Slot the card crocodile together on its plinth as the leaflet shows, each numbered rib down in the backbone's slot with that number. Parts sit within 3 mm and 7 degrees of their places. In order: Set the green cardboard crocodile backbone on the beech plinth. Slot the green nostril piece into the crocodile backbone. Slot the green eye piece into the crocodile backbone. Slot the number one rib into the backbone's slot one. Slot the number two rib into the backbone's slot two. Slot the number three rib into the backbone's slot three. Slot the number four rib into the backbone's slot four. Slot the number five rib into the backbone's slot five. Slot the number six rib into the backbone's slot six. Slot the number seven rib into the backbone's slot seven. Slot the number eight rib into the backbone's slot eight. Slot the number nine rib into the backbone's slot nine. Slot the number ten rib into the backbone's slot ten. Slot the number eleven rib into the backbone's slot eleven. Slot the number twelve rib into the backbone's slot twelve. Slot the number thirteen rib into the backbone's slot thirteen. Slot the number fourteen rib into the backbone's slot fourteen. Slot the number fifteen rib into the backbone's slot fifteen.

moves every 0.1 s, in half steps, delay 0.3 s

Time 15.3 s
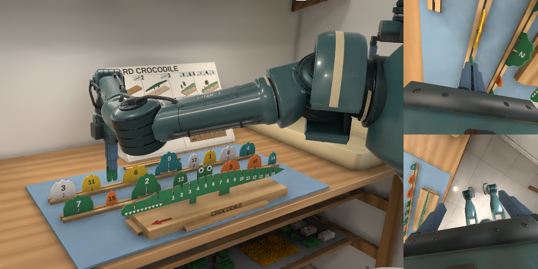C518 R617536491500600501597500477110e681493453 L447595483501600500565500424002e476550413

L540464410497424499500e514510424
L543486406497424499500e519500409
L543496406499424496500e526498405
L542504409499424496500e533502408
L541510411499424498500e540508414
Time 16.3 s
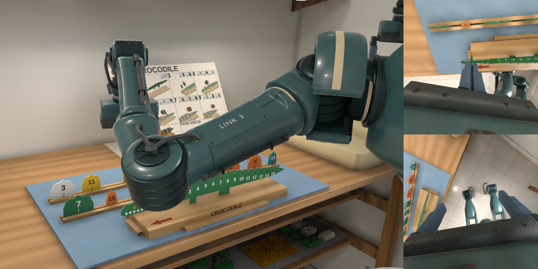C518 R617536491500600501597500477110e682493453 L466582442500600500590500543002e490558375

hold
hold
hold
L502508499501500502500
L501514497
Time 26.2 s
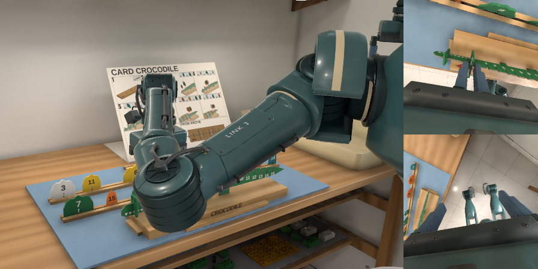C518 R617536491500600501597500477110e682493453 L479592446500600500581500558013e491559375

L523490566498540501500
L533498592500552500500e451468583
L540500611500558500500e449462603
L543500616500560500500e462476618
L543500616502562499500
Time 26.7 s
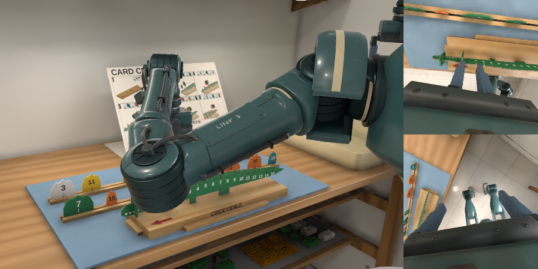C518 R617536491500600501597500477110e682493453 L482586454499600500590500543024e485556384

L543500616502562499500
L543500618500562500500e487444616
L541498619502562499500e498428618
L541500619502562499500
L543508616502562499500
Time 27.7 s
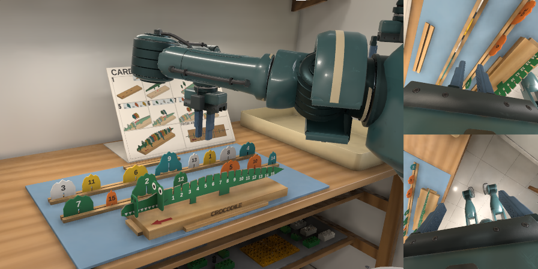C518 R617536491500600501597500477110e682493453 L504587517499600499577500436024e480522447

L502520512e515494516
Le504498505
hold
hold
L500516500500500500489
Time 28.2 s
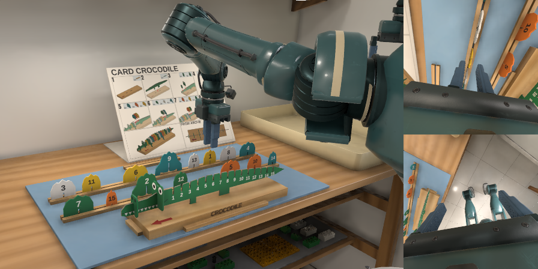C518 R617536491500600501597500477110e682493453 L509597530500600501557501418024e492512463

L500532500
L500532500e511500513
L500522500
hold
hold
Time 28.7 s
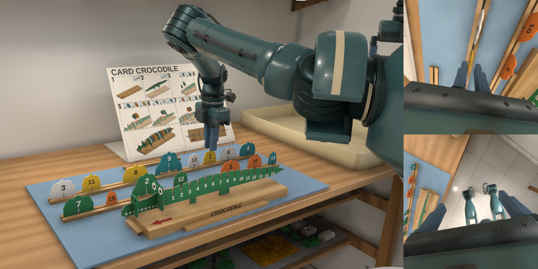C518 R617536491500600501597500477110e682493453 L509601530500600501558501418012e493513464

L500500500
L500500500500500500488
hold
hold
hold
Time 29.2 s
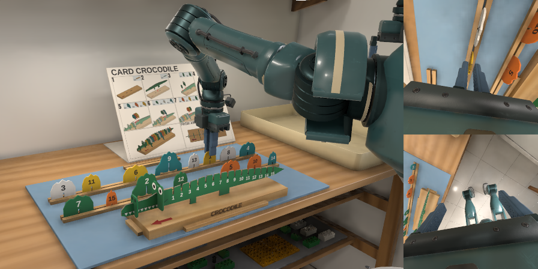C518 R617536491500600501597500477110e682493453 L509603530500600501557501418013e494512465

hold
hold
L500484500
L500462496500498500500
L495432481500486500500
L488412457498472501500
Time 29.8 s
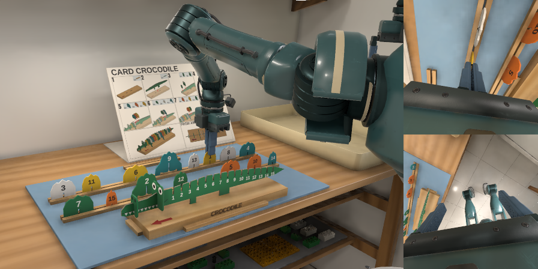C518 R617536491500600501597500477110e682493453 L509602530500600501558501418003e494512465

L480406431498458501500e435518409
L475416411498448501500e422578391
L472442404500446500500
L474468405498446501500
L475484400498444501500e492660428
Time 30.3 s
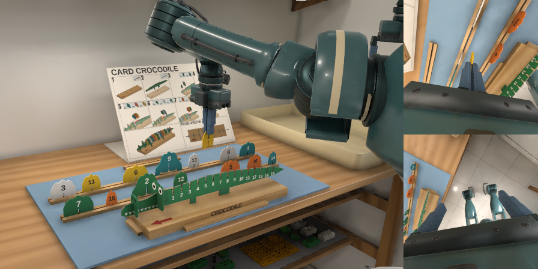C518 R617536491500600500597500477110e682493453 L506583519500600501575501434003e485510452

L468494388498438501500e505632419
L463502381496434500500e504580404
L465502385496436500500e500534395
L465500387496438501500e502508388
L466500384498438501500e511500378
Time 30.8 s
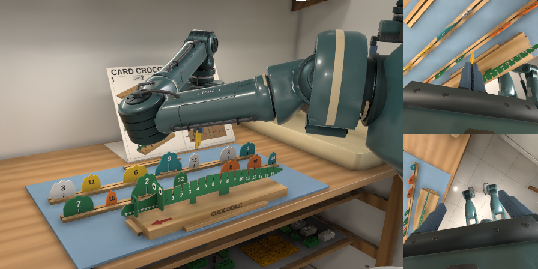C518 R617536491500600500597500477110e682493453 L499576491500600502598500482003e476549427

L466504384498436501500e522498378
L469516396498440501500e533508391
L477528419497448499500e538520410
L484532448497466499500
L492526473498482501500
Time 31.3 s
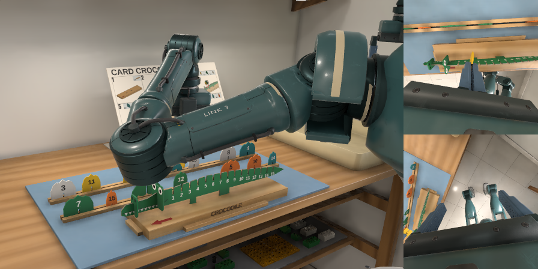C518 R617536491500600501597500477110e682493453 L490577461499600501592500539003e479554396

L498514490
L499504498
hold
hold
L499508498
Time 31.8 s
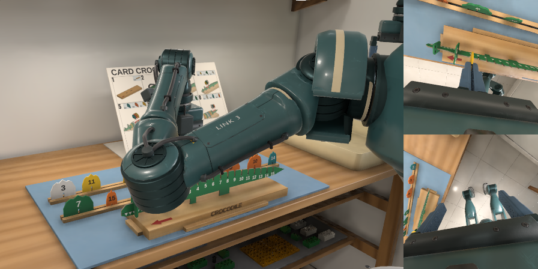C518 R617536491500600501597500477110e682493453 L487583452499600500582501558003e486558382

L499516498
L500524500502498499500
L498530501
L500534500
L500534500
L500526500
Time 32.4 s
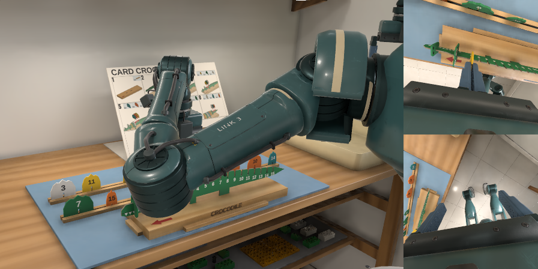C518 R617536491500600501597500477110e682493453 L487587451500600501581500559003e487559381

L501518502
hold
L500502500
hold
hold
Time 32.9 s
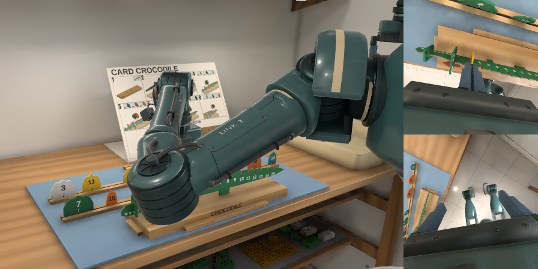C518 R617536491500600501597500477110e682493453 L487595452500600500581500558003e489560379

hold
L500500500500500500510
hold
hold
hold
hold
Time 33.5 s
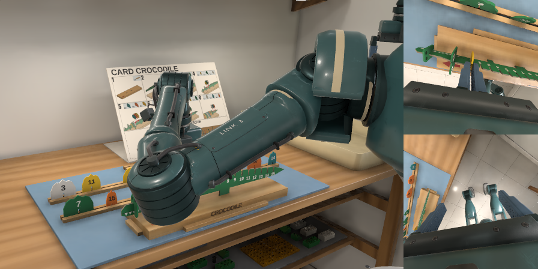C518 R617536491500600501597500477110e682493453 L487594452500600501581500559010e489560379

hold
L500484500
L500466500500504500500
L496458506498518501500
L492462512498534501511
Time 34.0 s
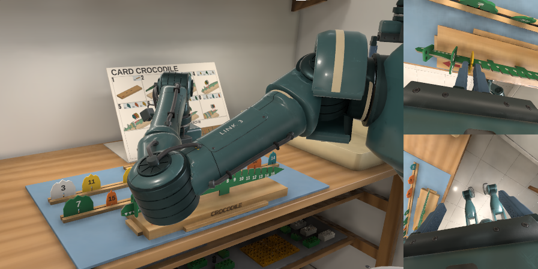C518 R617536491500600501597500477110e682493453 L487594451500600501581500559013e489560379

L486478518500552500500
L479492523500568500500
L472500532500574500500e478472526
L466500541500576500500e479486534
L462500547500576500500e481498546
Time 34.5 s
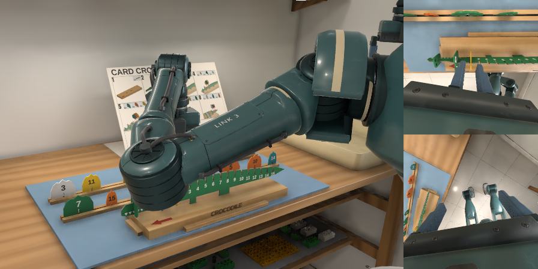C518 R617536491500600501597500477110e682493453 L484586455500600500597500525024e484556384

L459500550500574500500
L462502547501574502500
L469504537501574502500e490498536
L477520528501572502500e496508527
L483534522500564500500e497502514
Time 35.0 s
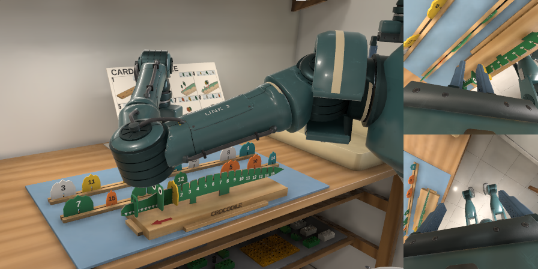C518 R617536491500600501597500477110e682493453 L475586466501600500593499463024e480553393

L488536513500546500500
L494528507502526499500e503508501
L499518503e504512500
L501506502501502502500e502506499
L500500500
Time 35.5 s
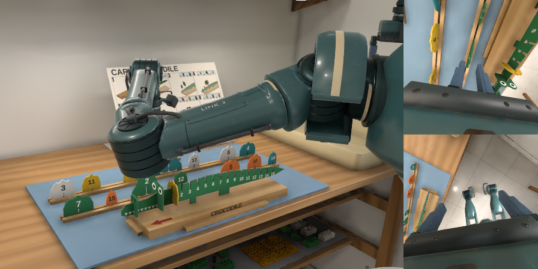C518 R617536491500600501597500477110e682493453 L470592472501600499560499420024e478553399

hold
hold
hold
L500516500500500500489
L500530500499500498500
L500530500
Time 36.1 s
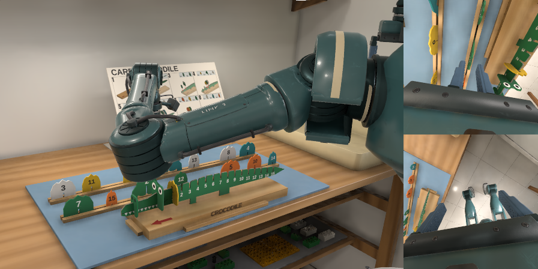C518 R617536491500600501597500477110e682493453 L470594472500600500558500419024e478554399

L500522500
L500512500
hold
hold
L500498500502500499488
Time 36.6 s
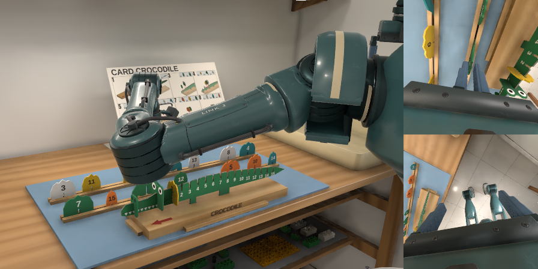C518 R617536491500600501597500477110e682493453 L470599472501600499558499419013e479555399

hold
L500500500500500500500
hold
hold
hold
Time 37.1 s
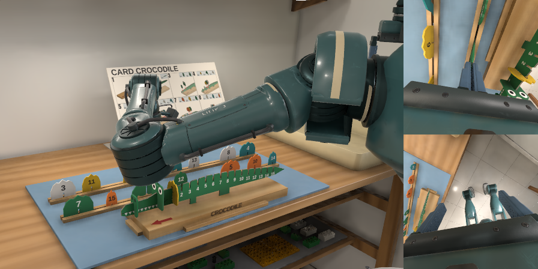C518 R617536491500600501597500477110e682493453 L470600472501600500558499419003e479555398

L500484500
L500462500500496500500
L505436496501482502500
L510414492501466502500
L518406485498448501500
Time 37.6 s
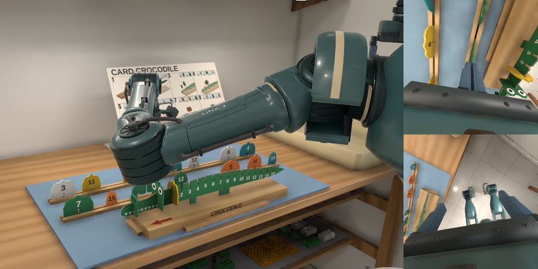C518 R617536491500600501597500477110e682493453 L470597472501600500558499419003e479555399

L526412477497434499500e492476501
L536438471499426498500e494466483
L544464464497424499500e498472467
L549486460497424499500e504486466
L551498459500426500500e510498464
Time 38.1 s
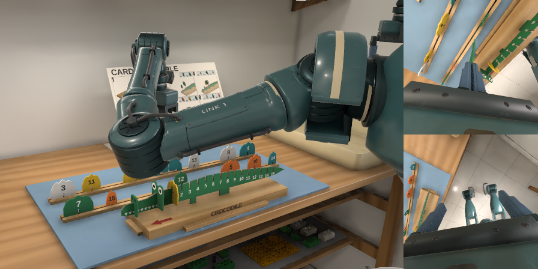C518 R617536491500600501597500477110e682493453 L476574468500600501591500457003e477551399

L546504463500426500500e511504468
L539508468499424498500e511508468
L531526475499428498500e513512467
L523542481499436498500e516514468
L515542488502456499500
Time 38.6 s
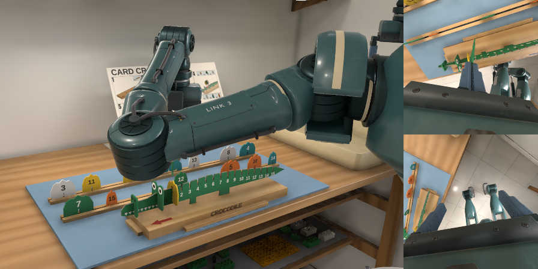C518 R617536491500600501597500477110e682493453 L487573459499600500598501519003e479550391

L509530495502476499500
L504516499500490500500
hold
hold
hold
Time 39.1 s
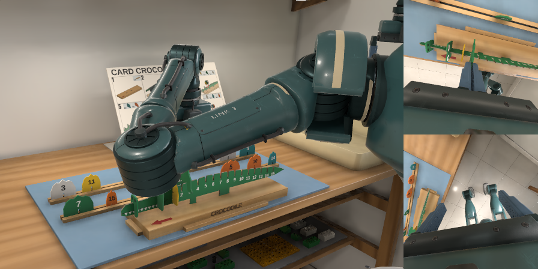C518 R617536491500600501597500477110e682493453 L491582455499600500582500558003e483553385

L500506500
L500514500
L500526500e509518495
L500534500502498499500e515532494
L500540500e514526492
L500540500500500500500
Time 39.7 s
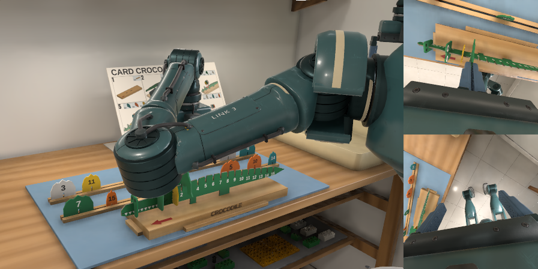C518 R617536491500600501597500477110e682493453 L491585455499600500582501558003e484554384

L500530500
L500518500
hold
hold
hold
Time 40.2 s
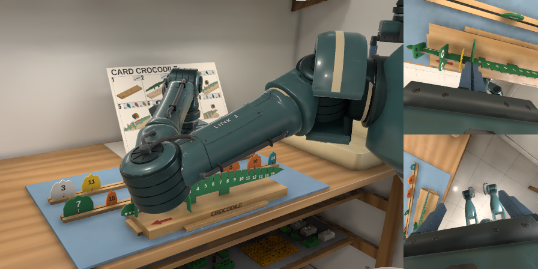C518 R617536491500600501597500477110e682493453 L491593455500600500581500558003e486558382

L502500499500500500510
hold
hold
hold
hold
hold
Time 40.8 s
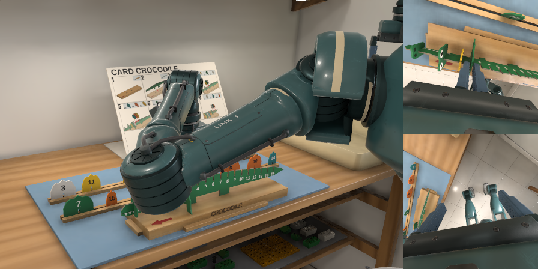C518 R617536491500600501597500477110e682493453 L492594455499600501581500558013e486558382

L500484500
L498468501
L494462502500504500500
L486464503500512500511
L462478506500530500500
L436494512500548500500
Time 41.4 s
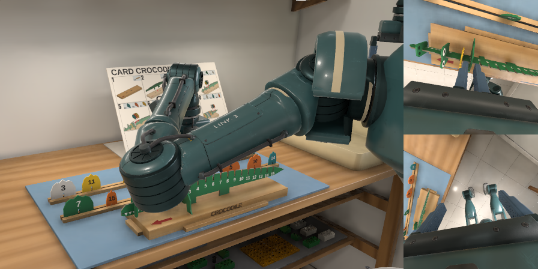C518 R617536491500600501597500477110e682493453 L491589455500600501581500558013e485558383

L410500515498560501500
L392500520498566501500e487492527
L381500520501570502500e485492534
L379502521501572502500e483492539
L379502521501572502500e479484547
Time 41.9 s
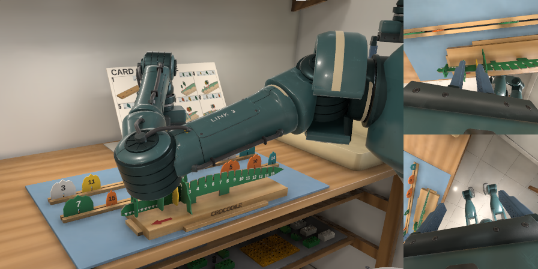C518 R617536491500600501597500477110e682493453 L472585458501600500599499517024e482554388

L380502522501572502500e481488557
L379508521501570502500e481484563
L381520520499570503500e483482568
L398540518500566504500e486482563
L418554516501558504500
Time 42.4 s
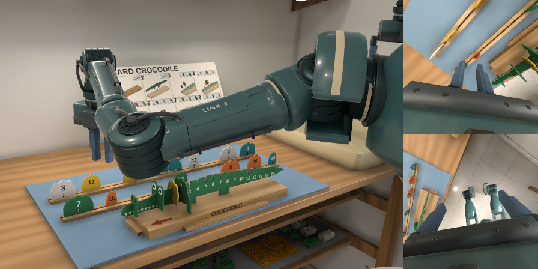C518 R617536491500600501597500477110e682493453 L444586463502600500591498458024e478552398

L443550509501540502500
L470534505501522502500
L488518502501510504500
hold
hold
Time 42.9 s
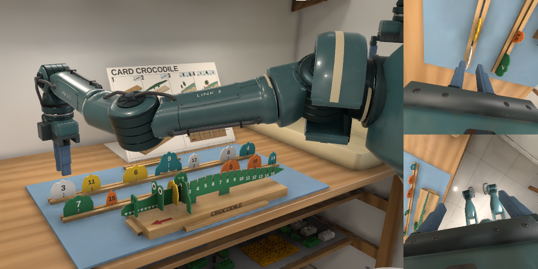C518 R617536491500600501597500477110e682493453 L422597467502600499559498419024e475547414

hold
L500516500500500500489
L503532501
L503532501
L502522499
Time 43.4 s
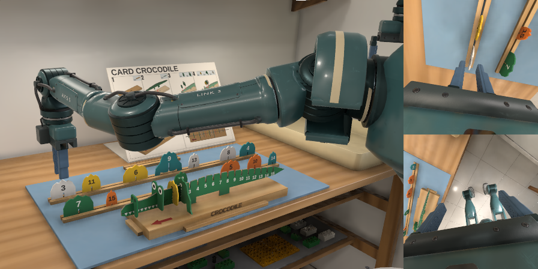C518 R617536491500600501597500477110e681493453 L421598467501600500558499418024e475547414

L500510500
L500504500
hold
L500500500500500500488
hold
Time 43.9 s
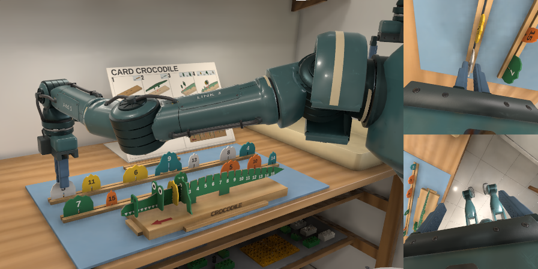C518 R617536491500600501597500477110e681493453 L422604467501600500558499418013e475549414

hold
hold
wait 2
L500482500
L504462499500498500500
L521434498500486500500
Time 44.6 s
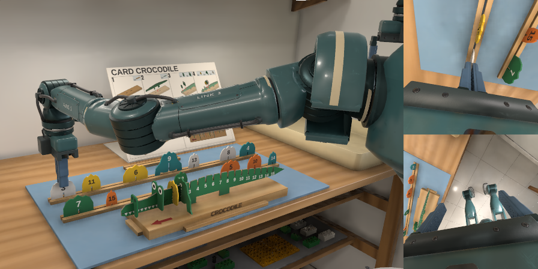C518 R617536491500600501597500477110e681493453 L422604467501600500558499418003e475549414

L541414495500470500500
L565408492500456500500
L587416488499444498500e507514463
L606436485499436498500e511522462
L616460485499432498500e511516457
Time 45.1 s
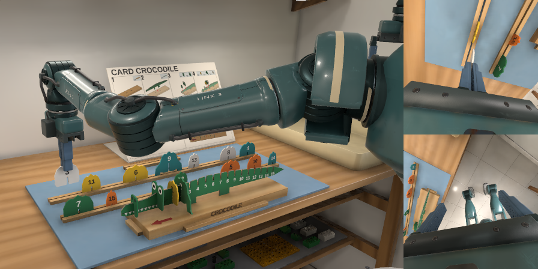C518 R617536491500600501597500477110e681493453 L426591467500600500566500425003e475548411

L623482485499432496500e511506451
L625496484499432496500e511500451
L625502484500430496500e512502459
L625502484500430496500e511504466
L623502485499430496500e507504478
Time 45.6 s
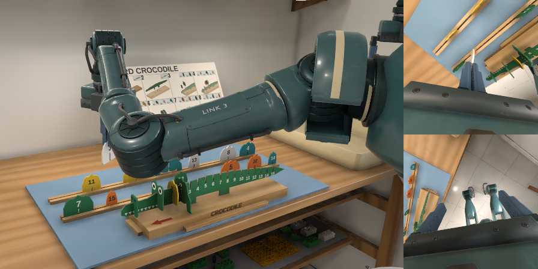C518 R617536491500600500597500477110e682493453 L454577463499600500596501473003e478552399

L616504485499432498500e505504490
L596510489501440497500e504506494
L574520491500450496500
L543526494499468496500
L521526498499486498500
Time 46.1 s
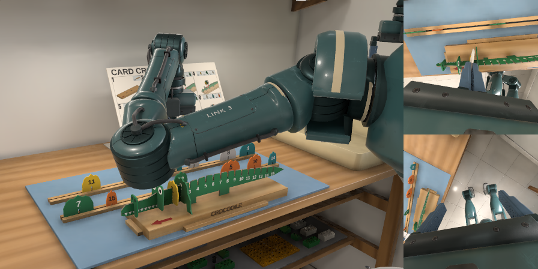C518 R617536491500600500597500477110e682493453 L485577459498600500593502536003e480553391

L506518500
hold
hold
hold
L501508502
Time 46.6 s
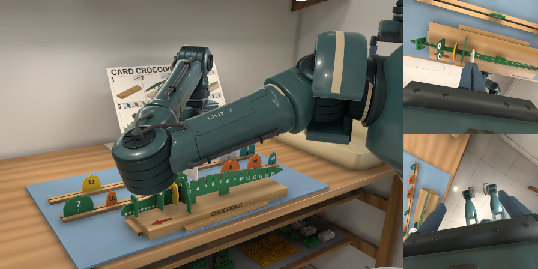C518 R617536491500600501597500477110e682493453 L496582458499600500582501558003e481555389

L503516501
L502526499
L500530500
L500534500
L500536500
L500528500502498499500
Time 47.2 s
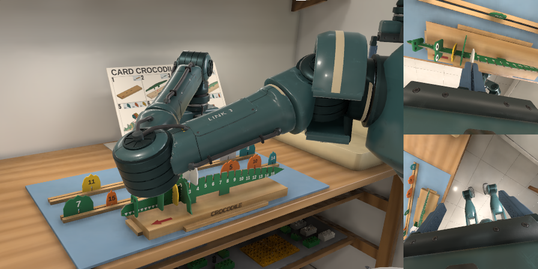C518 R617536491500600501597500477110e682493453 L496586458499600500582501558003e482556388

L501516502
L502508499
L500502500
hold
hold
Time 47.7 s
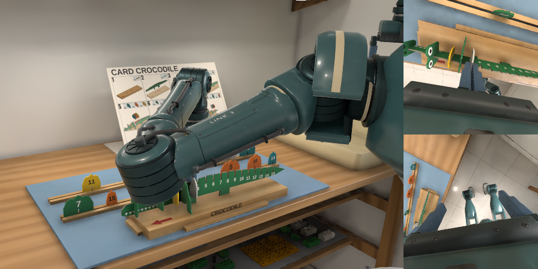C518 R617536491500600501597500477110e682493453 L496593458500600501581500558003e483557386

L500500500500500500510
hold
hold
hold
hold
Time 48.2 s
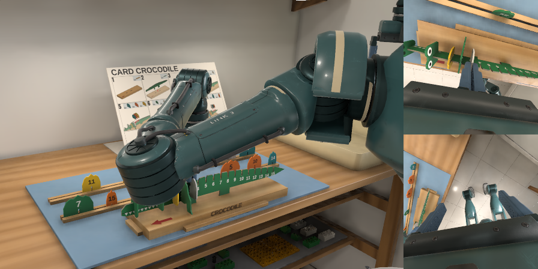C518 R617536491500600501597500477110e682493453 L496594458500600501581500558003e484557386

hold
L500482500
L501464502500502500500
L503460507500506500500
L506468517498510501511
L516482541498524501500e473474551
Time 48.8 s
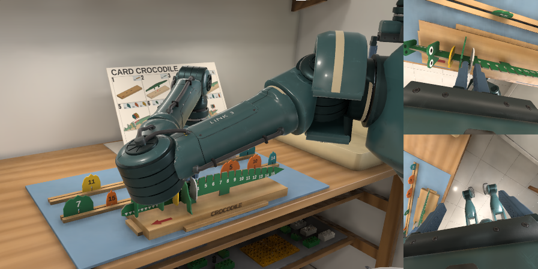C518 R617536491500600501597500477110e682493453 L496591458500600501581500558013e483557386

L526494569500538500500e467468577
L537500595500552500500e470474606
L540500611500560500500
L543500618502562499500
L545500618502562499500
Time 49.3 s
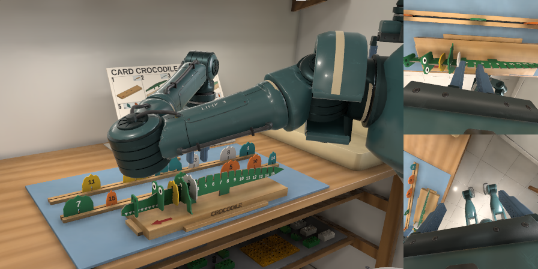C518 R617536491500600501597500477110e682493453 L500585470500600500592500539024e478552398

L545498618502562499500
L545500618502562499500
L545500618502562499500e544394620
L543500618500562500500e565396619
L542500621502562499500e582410614
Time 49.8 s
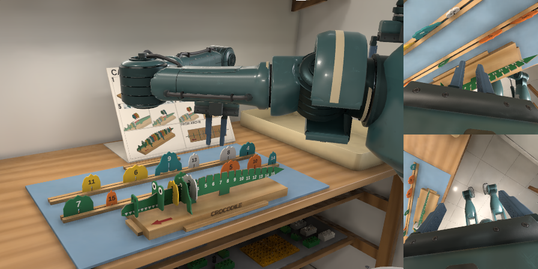C518 R617536491500600501597500477110e682493453 L512585501499600500598501482024e475534432

L541506617502560499500e595436607
L538522605502554499500e596462594
L533540586502548499500e588488580
L522542558504534499500e561504552
L510534531504518499500e530514527
